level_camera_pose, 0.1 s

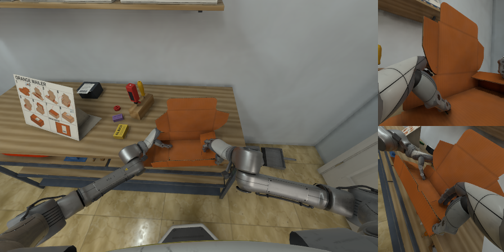R 107 630 344, -10 98 17, -56 -20 80, 63, tips 12 12 134, 25 88 135, 6 94 136, -11 87 131. L -95 656 470, 81 53 26, -13 59 -80, 94, tips 11 -3 135, 25 -115 134, 7 -113 135, -11 -113 131. Base. Head -3 50. Camera 1504, 0 77 64, 100 0 0
R527658336490598517444480580063t500500500i500500500m500500500r500500500 L476664368581553526487559420094t500500500i500500500m500500500r500500500 B500500500 E500500

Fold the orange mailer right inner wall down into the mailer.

R529659336490599512431485571062t500501500 L477666368580554526486560421101t499507499i501496498 E499500
